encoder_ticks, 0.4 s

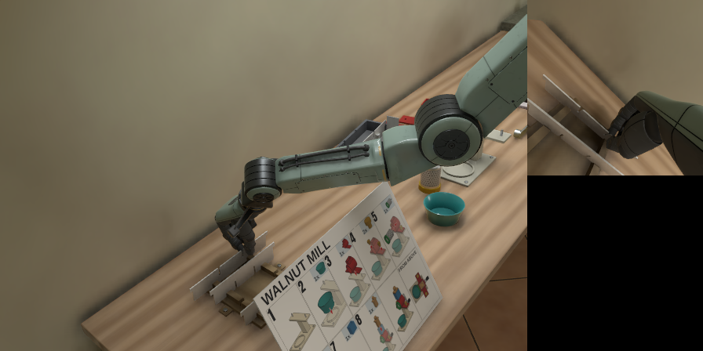R joints -32 33 47 -30 -60 43, 673 281 890, -8 -17 -98, 100 -6 -7, 0, tips 19 46 149, 27 63 147, 5 62 145, -13 49 80. Torso joints 836. Base. Camera -20 924 1692, 58 -61 -54, -76 -64 -9
1681,2418,2579,1707,1370,2539,0,19,46,149,27,63,147,5,62,145,-13,49,80,836,0,0,2048

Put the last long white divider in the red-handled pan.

1682,2416,2589,1709,1363,2534,0,22,68,141,27,54,143,6,54,140,-13,49,80,836,0,0,2048
